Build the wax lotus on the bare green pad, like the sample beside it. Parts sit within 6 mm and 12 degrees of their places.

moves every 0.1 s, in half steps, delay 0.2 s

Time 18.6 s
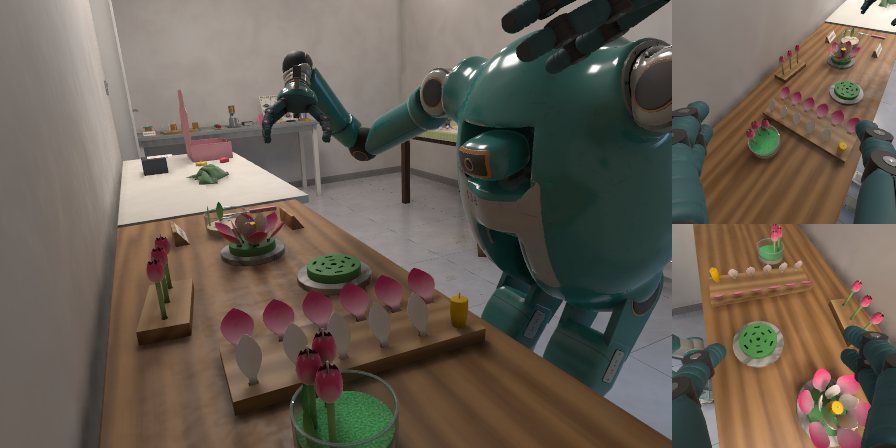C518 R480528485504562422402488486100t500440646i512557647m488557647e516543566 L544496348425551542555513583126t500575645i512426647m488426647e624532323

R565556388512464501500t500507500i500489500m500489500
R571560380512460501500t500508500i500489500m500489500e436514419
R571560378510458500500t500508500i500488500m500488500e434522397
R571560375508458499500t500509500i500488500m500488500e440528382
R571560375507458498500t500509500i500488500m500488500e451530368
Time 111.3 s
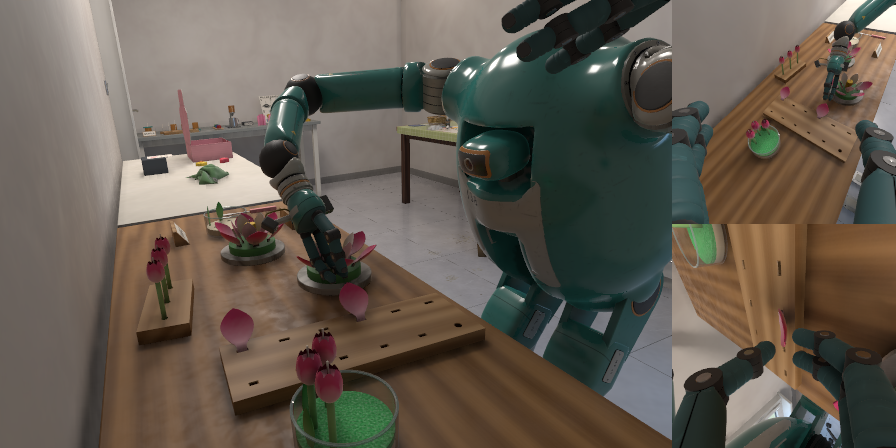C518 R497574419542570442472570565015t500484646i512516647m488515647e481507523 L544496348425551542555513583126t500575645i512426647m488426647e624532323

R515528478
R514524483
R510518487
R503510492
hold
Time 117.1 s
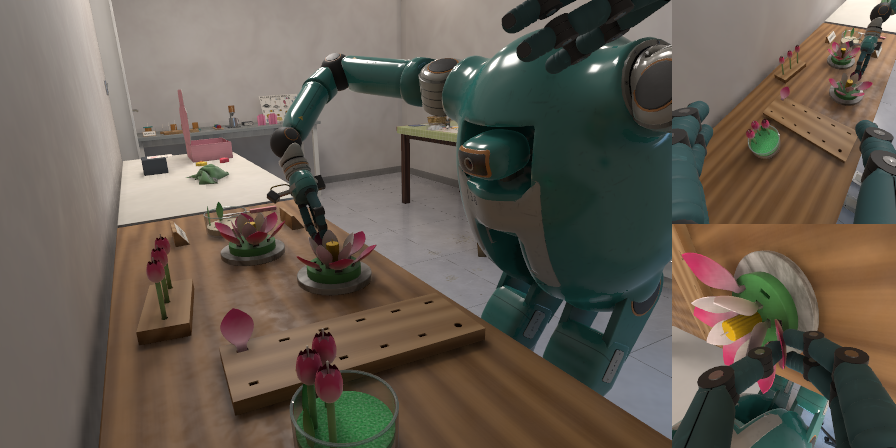C518 R489578473532578446478562575000t500492646i512507647m488507647e502494561 L544496348425551542555513583126t500575645i512426647m488426647e624532323

R500500503t500496500i500504500m500504500
R498498503t500493500i500507500m500507500
R495492506t500494500
R495484509
R492474514
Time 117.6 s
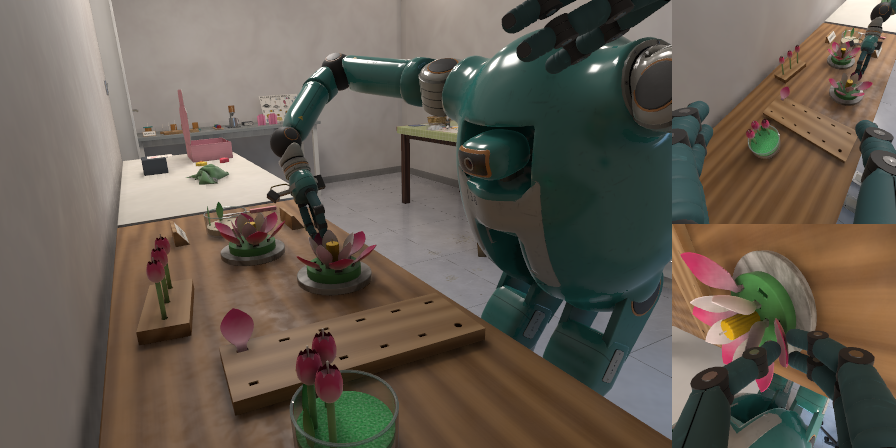C518 R489577474532578446478562575009t500486646i512512647m488512647e502494562 L544496348425551542555513583126t500575645i512426647m488426647e624532323

R489468514498500499500
R483464502497500500500
R476464479496502502500
R466470440493502505500
R455478401492504507500e448512449
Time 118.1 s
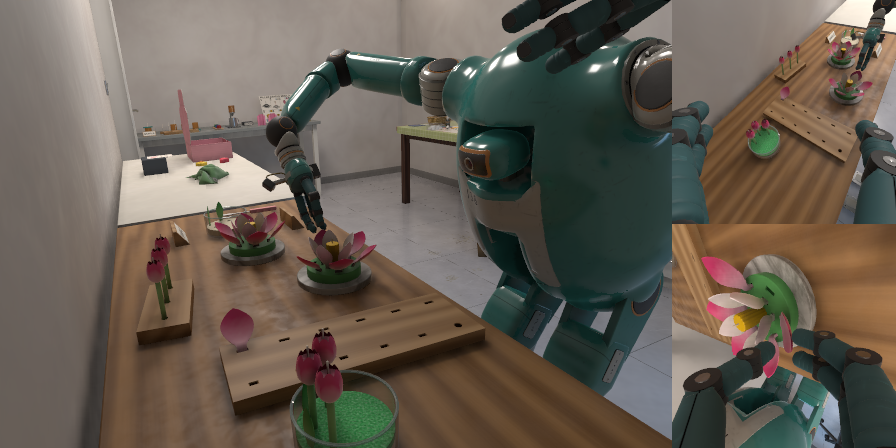C518 R486570476532577445478563575015t500483646i512515647m488515647e504491563 L544496348425551542555513583126t500575645i512426647m488426647e624532323

R446486368490506510500e431520420
R439490351489508511500e427522402
R437494341487510513500e433522391
R437500341488510516500
R441514349490510515500
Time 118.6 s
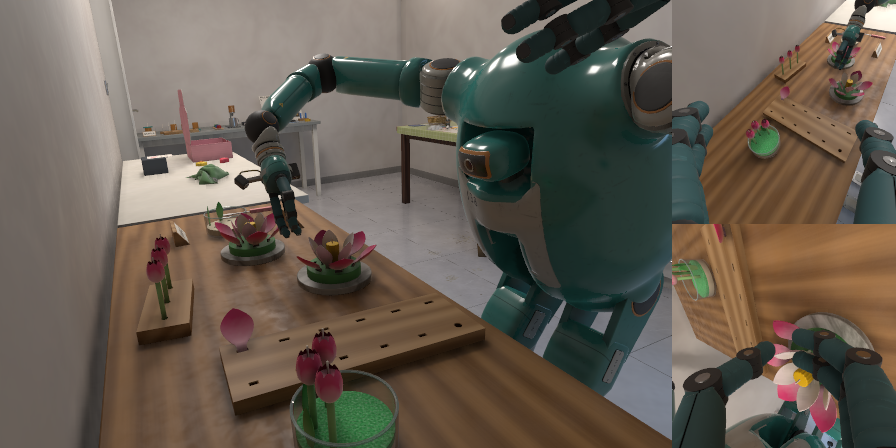C518 R472565444523574437477567570015t500483646i512515647m488515647e488496541 L544496348425551542555513583126t500575645i512426647m488426647e624532323

R446524361492508514500
R458532388491508511500
R472538422494506508500
R485534458498504506500
R495526481
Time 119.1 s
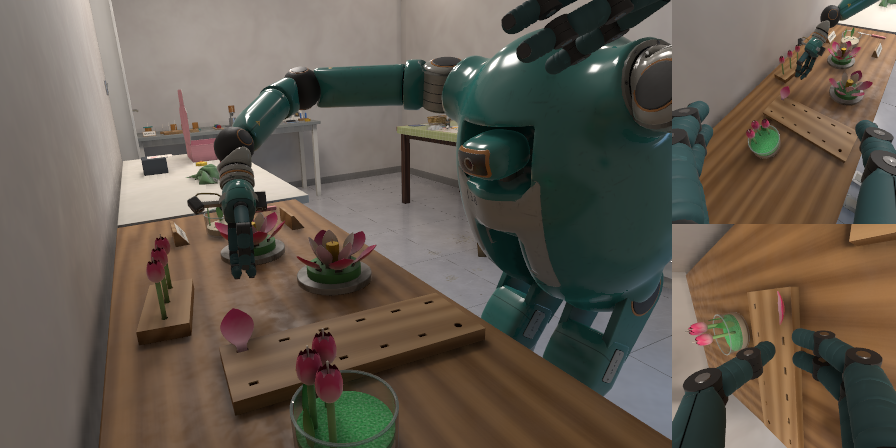C518 R459570408511570430473570566015t500483646i512515647m488515647e480506514 L544496348425551542555513583126t500575645i512426647m488426647e624532323

R499514494
hold
hold
R499510492499500502500
R499518482
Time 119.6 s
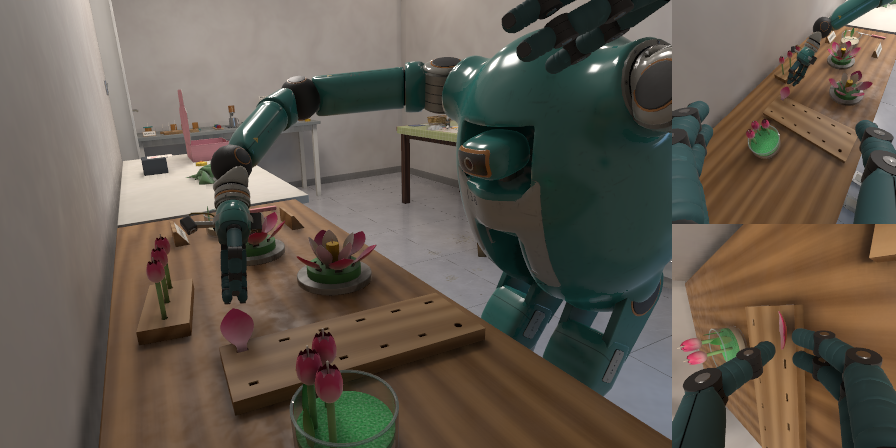C518 R458574404509570429473570566015t500483646i512515647m488515647e480508511 L544496348425551542555513583126t500575645i512426647m488426647e624532323

R503526474
R501526473
R503524477
R501518483
hold
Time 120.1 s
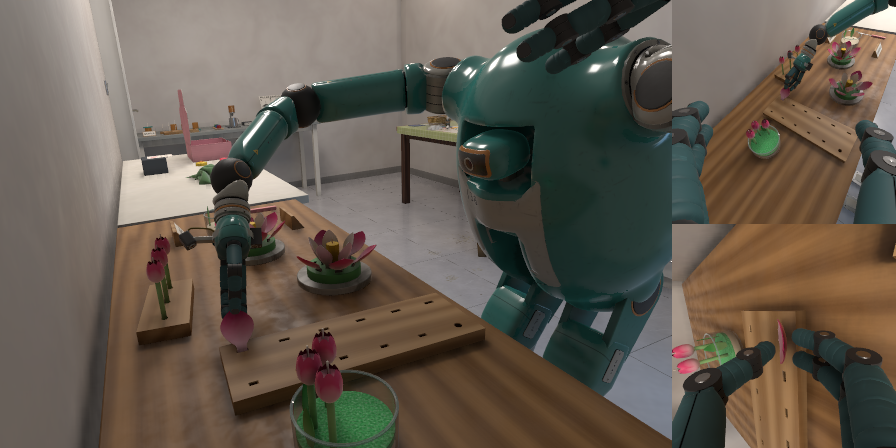C518 R458580399509570429472570566015t500483646i512515647m488515647e480512506 L544496348425551542555513583126t500575645i512426647m488426647e624532323

hold
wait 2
R500500500t500504500i500495500m500495500
Rt500505500
Rt500505500i500495500m500495500
Rt500505500i500494500m500494500
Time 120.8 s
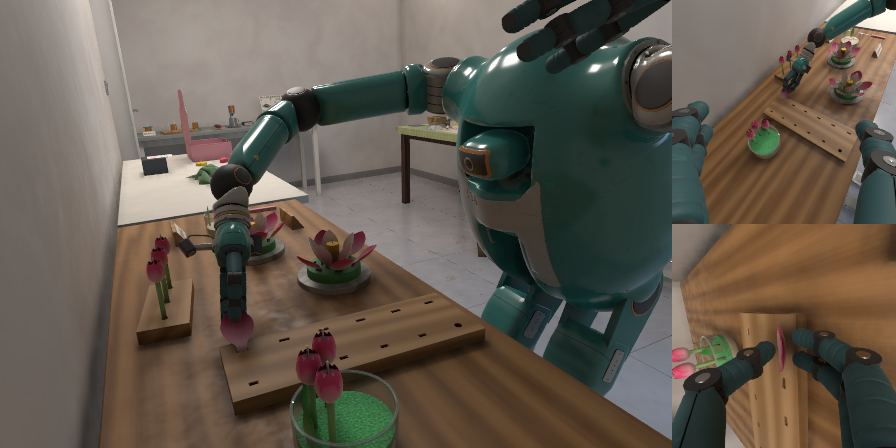C518 R459581397509570429472570566011t500485646i512513647m488513647e480513503 L544496348425551542555513583126t500575645i512426647m488426647e624532323

Rt500505500i500494500m500495500
Rt500505500i500494500m500494500
Rt500502499i500498499m500498499
R500494500t500504498i500497498m500496498
R500488500t500505497i500496498
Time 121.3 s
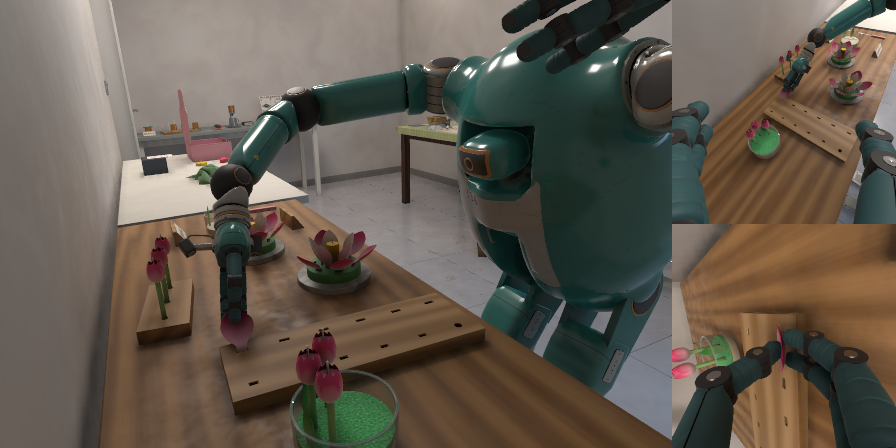C518 R459581397509570429472570566000t500491646i512506647m488507647e480513503 L544496348425551542555513583126t500575645i512426647m488426647e624532323

R500478500t500506497i500495498m500496498
R500472503
R501466511500496500500t500505498
R503464525502490501500e499478524
R507464556503476502500e500482546
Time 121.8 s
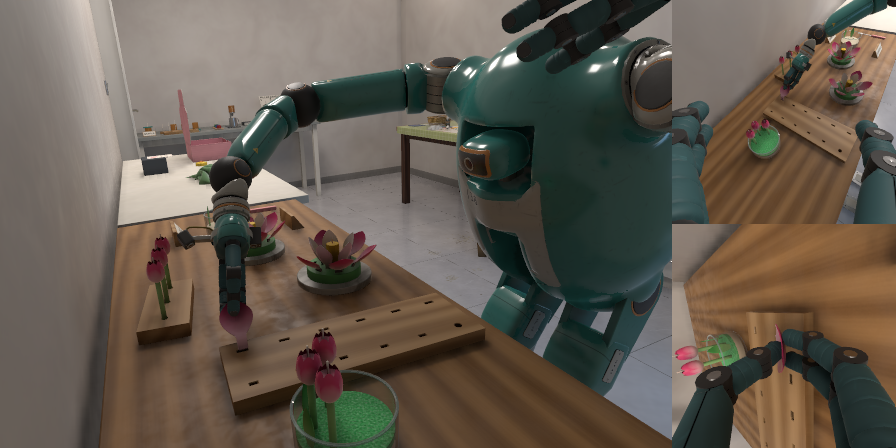C518 R459576397509570429472570566000t500492645i512506647m488506646e479510505 L544496348425551542555513583126t500575645i512426647m488426647e624532323

R511464590503462502500e503488564
R515464624506450502500
R519462644506440505500
R523466655508434506500
R524468651508436506500
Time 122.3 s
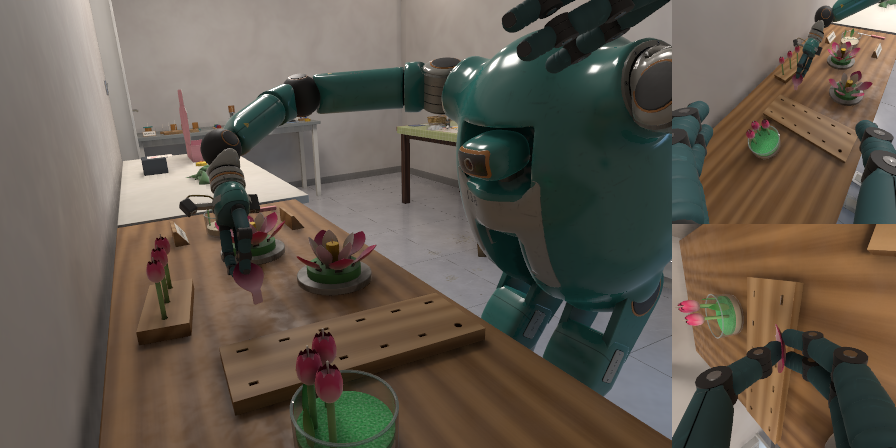C518 R461567420528573438451566556000t500492645i512506647m488506646e481505522 L544496348425550542555513583126t500575645i512426647m488426647e624532323

R528478639506440505500e516474551
R530496620506446505500e517482544
R531516583505460504500e514496534
R531532548503476502500
R528542519503488500500
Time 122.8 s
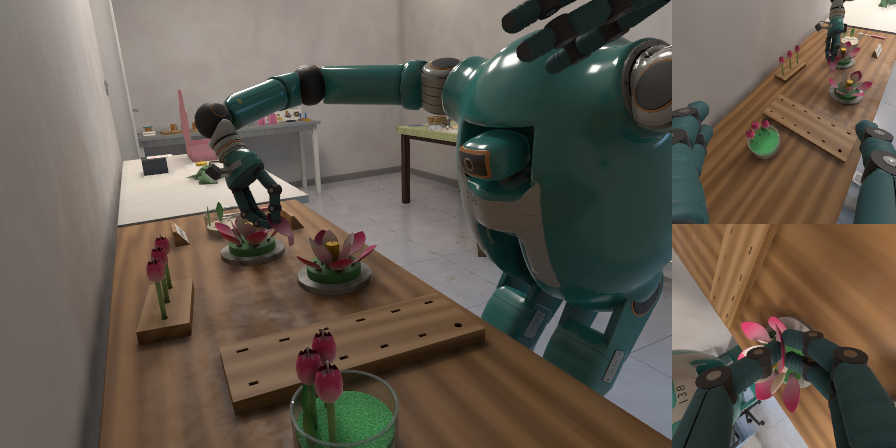C518 R468562457550578463425560527000t500492645i512506647m488506646e485501536 L544496348425550542555513583126t500575645i512426647m488426647e624532323

R524542501
R519536495
R512522494
R505512497
R501504498
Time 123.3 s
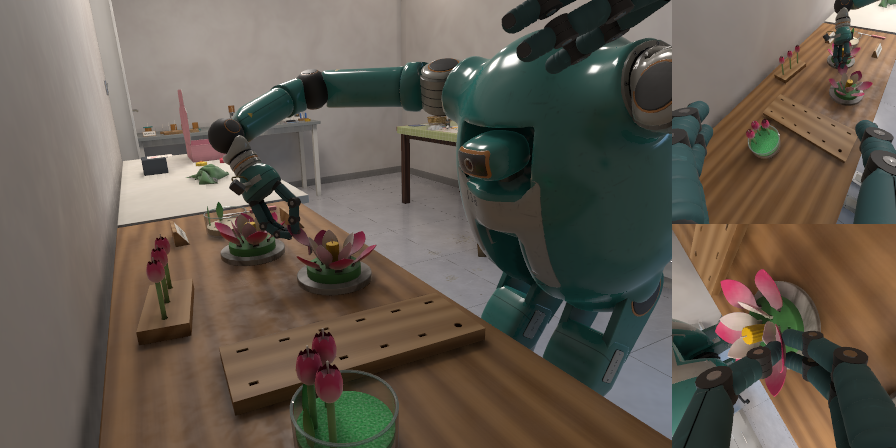C518 R475571461553579468423560521000t500492645i512506647m488506646e486504538 L544496348425551542555513583126t500575645i512426647m488426647e624532323

hold
hold
R500502500497502500500
R503506500494502501500
R503510500496502499500
R500510500496502499500
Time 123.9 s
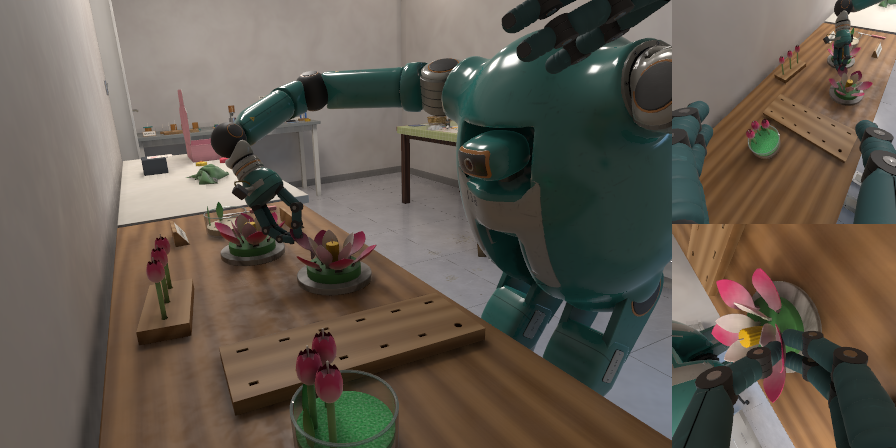C518 R475572460552579468423560521000t500492645i512506647m488506646e486505538 L544496348425551542555513583126t500575645i512426647m488426647e624532323

R500510500
R500510500500500500500
R501512498
R500514500
R500514500
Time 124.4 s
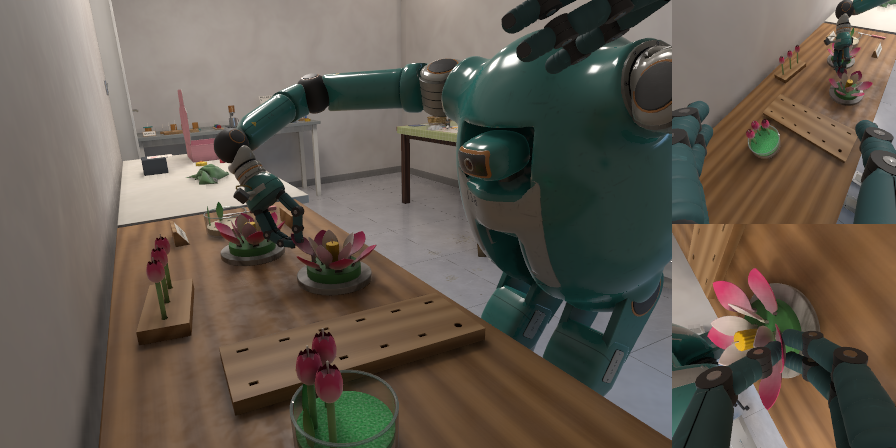C518 R476575460552578465423561520000t500492645i512506647m488506646e486506539 L544496348425551542555513583126t500575645i512426647m488426647e624532323

R500510500
R500506500
hold
hold
hold
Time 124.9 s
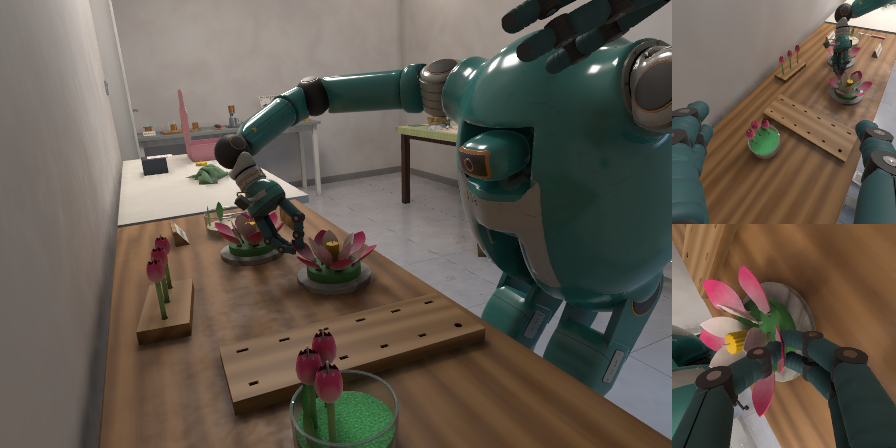C518 R476578460552578465423561521000t500492645i512506647m488506646e486508539 L544496348425551542555513583126t500575645i512426647m488426647e624532323

Rt500503499i500498499m500498500
R497500500t500501500i500499500m500499500
Rt500498500i500502500m500501500
R497500500t500497500i500503500m500503500
R499498502t500496500i500504500m500504500
R499496502t500493500i500508500m500508500
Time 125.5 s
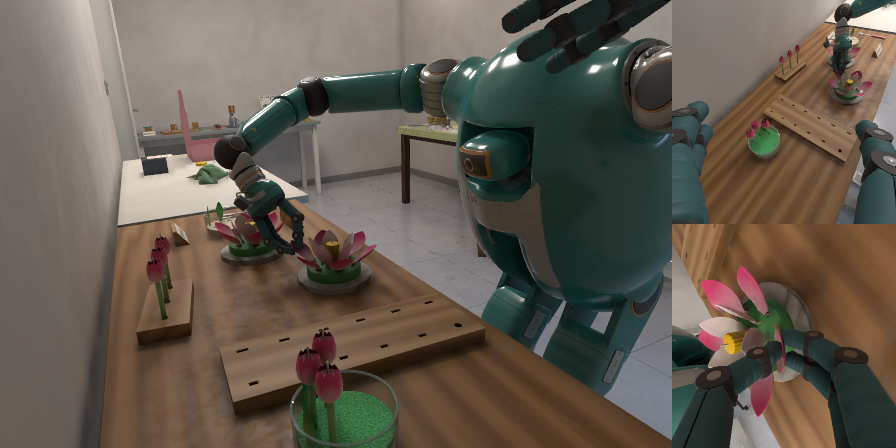C518 R475578460552578465423561521000t500491646i512507647m488507647e486508538 L544496348425551542555513583126t500575645i512426647m488426647e624532323

R495490503t500495500
R491484505
R487476510
R484464513t500499500
R488438519e507466513
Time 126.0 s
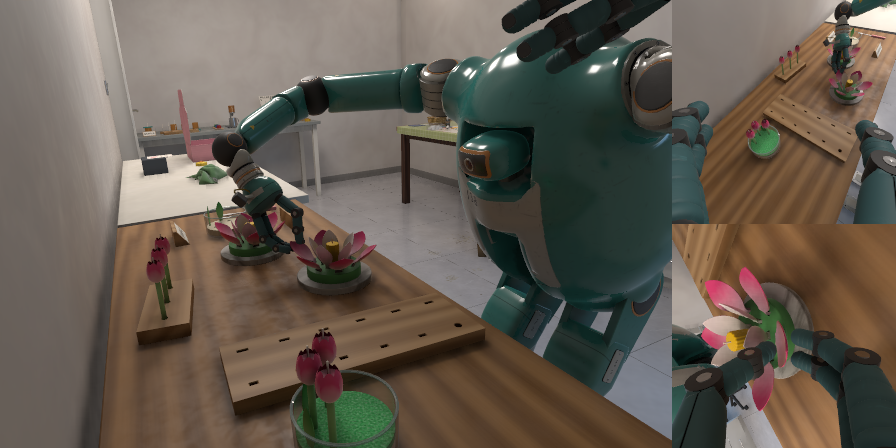C518 R474575461552578465423561521014t500484645i512515647m488515647e486507539 L544496348425551542555513583126t500575645i512426647m488426647e624532323

R495412519e511454519
R507388521e515444522
R515378520500498500500
R516394515
R511426511
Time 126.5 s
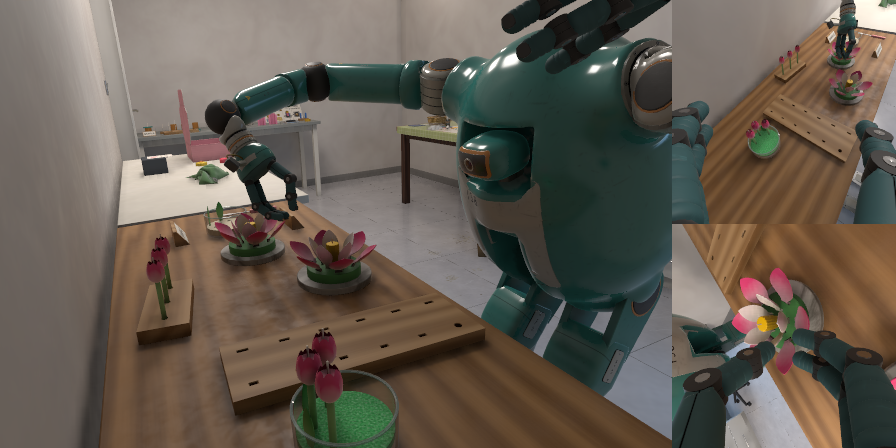C518 R472557465552578465423561521015t500483645i512516647m488515647e488498543 L544496348425551542555513583126t500575645i512426647m488426647e624532323

R505460507
hold
hold
hold
hold
